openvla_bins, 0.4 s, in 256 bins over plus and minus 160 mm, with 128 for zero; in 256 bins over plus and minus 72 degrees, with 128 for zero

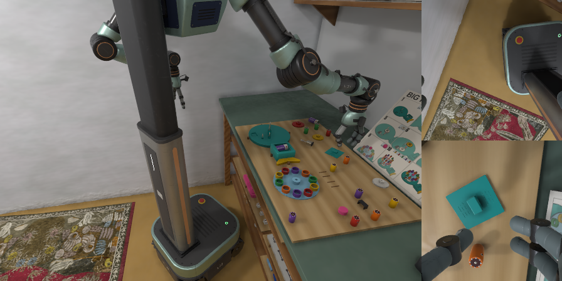R 553 8 931, 4 84 54, 97 -15 16, 36, tips 0 -27 145, 12 26 146, -12 26 146. L -186 -218 1277, 5 84 54, 52 44 -73, 126, tips 0 75 145, 12 -74 147, -12 -74 147. Base. Camera 608, -4 -84 -54

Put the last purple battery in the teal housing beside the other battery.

128 128 128 128 128 128 73 128 128 128 128 128 128 128 128 128 128 128 128 128 128 128 255 128 128 128 128 128 128 128 128 128 125 129 134
